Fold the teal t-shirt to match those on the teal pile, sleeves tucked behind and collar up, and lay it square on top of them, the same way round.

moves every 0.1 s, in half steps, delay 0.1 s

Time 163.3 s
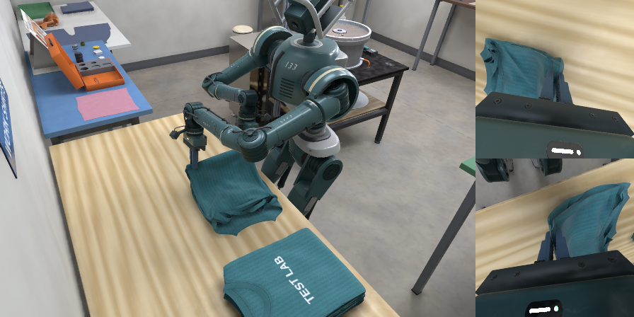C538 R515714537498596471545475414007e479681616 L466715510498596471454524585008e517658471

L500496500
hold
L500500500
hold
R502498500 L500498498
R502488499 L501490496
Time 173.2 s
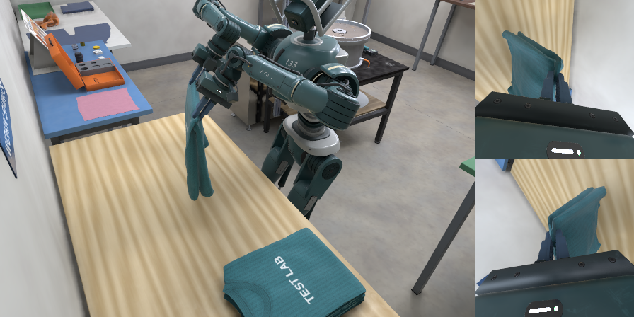C538 R465638532443582491581557512007e474594609 L474639477443582492419443488007e564605436

R500452500e502456500 L500452500e500456502
R500458500e500460500 L502458500e500460500
R500468500e498464500 L502470500e500462498
Re498478500 L500486500e500478498
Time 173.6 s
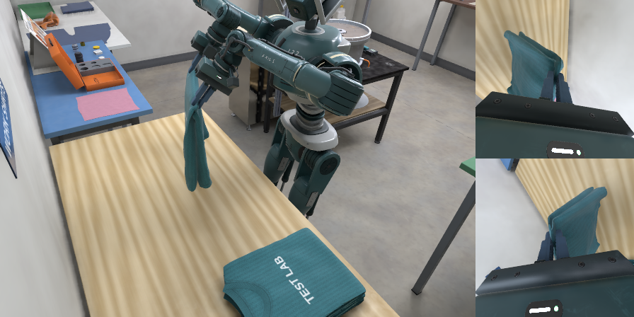C538 R465628532443582491581557512007e474584609 L474629477443582492419443488007e563595436

hold
hold
hold
hold
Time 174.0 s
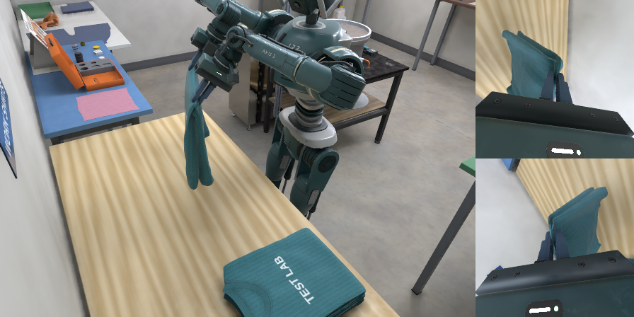C538 R465627532443582491581557512007e474582608 L474627477443582492419443488007e564592436

hold
L500500500
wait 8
B500502501
B499505503
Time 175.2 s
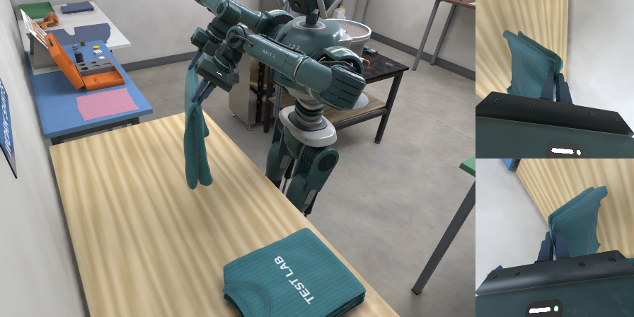C538 R465627532443582491581557512007e474582608 L474627477443582492419443488007e564592436

B499509506
B498513508
B498517510
B497520512
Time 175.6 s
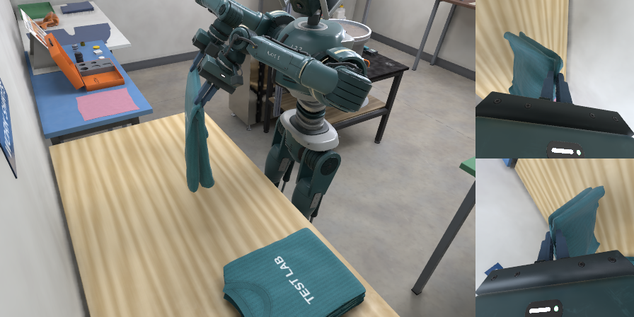C538 R468627527444582490581557514007e475582604 L477627472443582491419443486007e567592433

B497523514
B497525515
B496528517
B496530519
